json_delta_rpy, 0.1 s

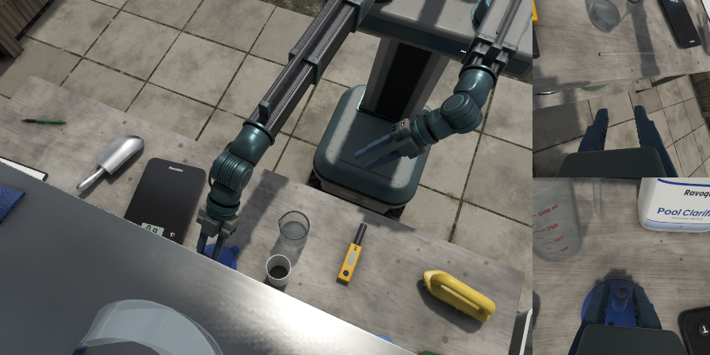R 943 -261 92, 66 -5 -75, -7 -100 0, 26. L 567 -18 108, 39 -61 -68, -18 -78 60, 30. Camera 1057 -19 1003, -36 -20 -91, -42 91 -4

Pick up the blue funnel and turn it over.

{"right": {"position": {"x": -0.3, "y": -0.1, "z": -0.6}, "grip": 0.00}}
